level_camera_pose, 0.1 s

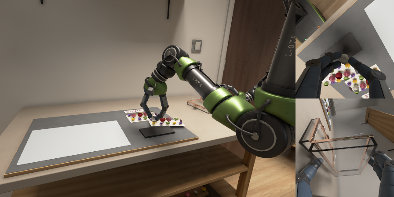R 458 258 1011, -99 -11 7, 11 -99 7, 104, tips 0 -61 146, 12 60 147, -12 60 147. L 36 253 636, 1 100 -1, -94 2 34, 15, tips 0 17 145, 12 -16 147, -12 -15 146. Base. Camera 337, 1 28 96, 100 -4 0
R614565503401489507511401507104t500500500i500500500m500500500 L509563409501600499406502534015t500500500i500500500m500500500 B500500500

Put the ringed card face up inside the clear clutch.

R614565503401489507511401506089t500512502i500490501m500489502 L505566405500600500403500523001t500496498i500504498m500503498
